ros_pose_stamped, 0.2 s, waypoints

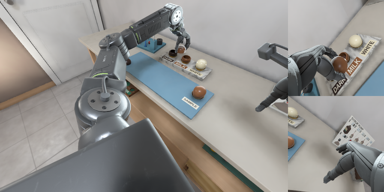R 468 74 206, 0 0 -100, 100 0 0, 81, tips 13 -10 103, 18 89 104, 3 90 105, -11 90 102, -24 88 86. L 567 518 115, -1 -2 -100, -100 -3 1, 51, tips 12 -6 104, 20 -70 105, 5 -70 105, -8 -35 49, -18 -35 44. Base. Camera 90 71 445, 30 56 -77, 88 -47 0
right_pose: {position: {x: 0.4680, y: 0.0741, z: 0.2063}, orientation: {x: -0.707, y: -0.707, z: 0.001, w: 0.000}}
right_gripper: {position: 0.0806}
right_thumb: {thumb_x: 0.0125, thumb_y: -0.0104, thumb_z: 0.1033}
right_index: {index_x: 0.0178, index_y: 0.0890, index_z: 0.1043}
right_middle: {middle_x: 0.0033, middle_y: 0.0896, middle_z: 0.1053}
right_ring: {ring_x: -0.0105, ring_y: 0.0899, ring_z: 0.1022}
right_little: {little_x: -0.0237, little_y: 0.0878, little_z: 0.0858}
left_pose: {position: {x: 0.5673, y: 0.5182, z: 0.1154}, orientation: {x: 0.716, y: -0.698, z: 0.004, w: 0.008}}
left_gripper: {position: 0.0512}
left_thumb: {thumb_x: 0.0123, thumb_y: -0.0064, thumb_z: 0.1044}
left_index: {index_x: 0.0203, index_y: -0.0699, index_z: 0.1052}
left_middle: {middle_x: 0.0050, middle_y: -0.0704, middle_z: 0.1051}
left_ring: {ring_x: -0.0083, ring_y: -0.0347, ring_z: 0.0490}
left_little: {little_x: -0.0183, little_y: -0.0346, little_z: 0.0441}
base: {forward: 0.0000, left: 0.0000, turn_left: 0.000}

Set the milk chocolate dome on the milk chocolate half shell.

right_pose: {position: {x: 0.4679, y: 0.0741, z: 0.2062}, orientation: {x: -0.707, y: -0.707, z: 0.001, w: 0.001}}
left_pose: {position: {x: 0.6160, y: 0.5124, z: 0.1090}, orientation: {x: 0.726, y: -0.688, z: 0.001, w: 0.000}}
left_gripper: {position: 0.0365}
left_thumb: {thumb_x: 0.0133, thumb_y: -0.0132, thumb_z: 0.1043}
left_index: {index_x: 0.0192, index_y: -0.0654, index_z: 0.1051}
left_middle: {middle_x: 0.0050, middle_y: -0.0670, middle_z: 0.1048}
left_ring: {ring_x: -0.0084, ring_y: -0.0348, ring_z: 0.0489}
left_little: {little_x: -0.0180, little_y: -0.0347, little_z: 0.0440}
base: {forward: 0.0000, left: -0.0001, turn_left: 0.000}
